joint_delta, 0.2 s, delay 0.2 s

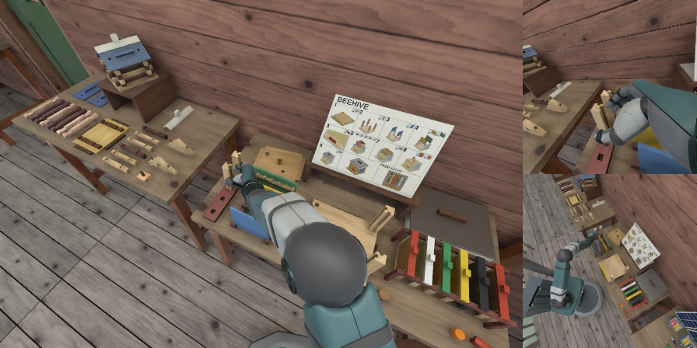R joints -89 53 89 -23 65, 37 746 212, -54 58 -61, 74 67 -1, 49, tips 15 15 124, 21 79 125, 4 79 125. Torso joints 689. Base. Head 70 53. Camera -34 243 873, 21 57 -80, 94 -35 0

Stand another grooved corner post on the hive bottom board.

R499633253614501501t500500500i500499500m500500500 B500500500
